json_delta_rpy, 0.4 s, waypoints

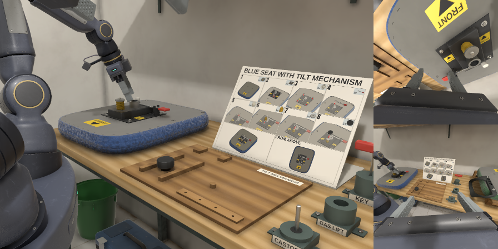R 283 -345 415, 62 67 -41, 75 -66 5, 110. L 345 428 173, 39 5 -92, 15 98 12, 62. Base. Camera 248 -724 391, 24 93 -28, 97 -25 0

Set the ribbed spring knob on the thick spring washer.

{"right": {"position": {"x": -0.1, "y": -0.1, "z": 0.1}}, "left": {"position": {"x": 30.0, "y": -110.7, "z": -29.4}, "rotation": {"roll": 10.2, "pitch": 0.1, "yaw": -25.7}}}
